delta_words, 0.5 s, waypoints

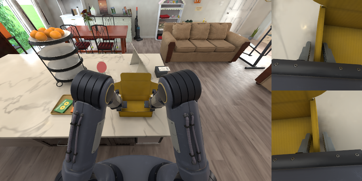R 116 659 471, 0 86 51, 100 1 -1, 30. L -117 659 469, -1 86 51, 100 0 2, 30. Base. Head 0 46. Camera 684, 0 72 70, 100 0 0

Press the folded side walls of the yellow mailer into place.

R right 1 down 8 near 2 tipaway 0 L down 9 near 1 tipaway 1 B500500500 E500500
